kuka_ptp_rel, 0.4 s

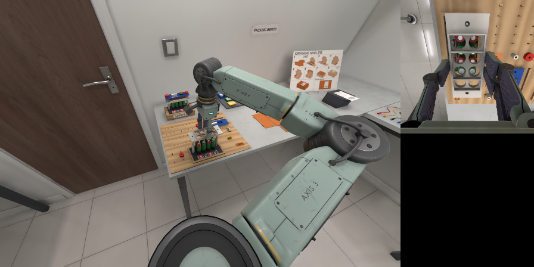R joints 57 105 -75 111 -70 98 -57, 660 15 124, 0 0 -100, 91 42 0, 55. Torso joints 590. Base. Head 4 44. Camera 238 6 517, 72 5 -70, 7 -100 0

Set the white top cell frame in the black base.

PTP_REL {A1 0.09, A2 -0.58, A3 -0.81, A4 0.66, A5 -0.79, A6 -0.69, A7 0.21}
GRIP(46.9)
